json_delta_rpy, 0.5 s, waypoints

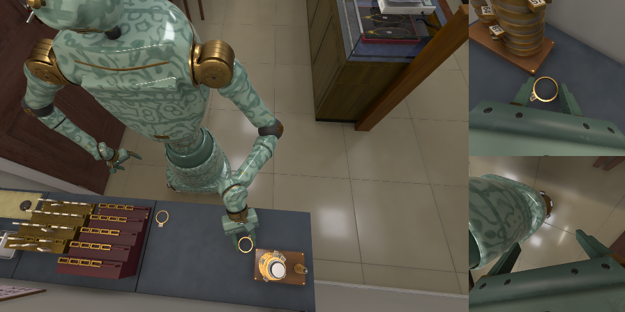R 127 -320 546, -10 23 -97, 48 -84 -25, 110. L 525 345 867, 69 22 -69, 31 -95 1, 48. Base. Camera 539 338 1650, -40 -6 -92, -6 100 -4

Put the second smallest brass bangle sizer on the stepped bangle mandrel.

{"right": {"position": {"x": 0.0, "y": 0.1, "z": 0.0}}, "left": {"position": {"x": 0.6, "y": 1.4, "z": 71.0}, "rotation": {"roll": 0.4, "pitch": -0.2, "yaw": -0.4}, "grip": 0.39}, "base": {"forward": 0.2, "left": -0.2, "turn_left": 0.0}}
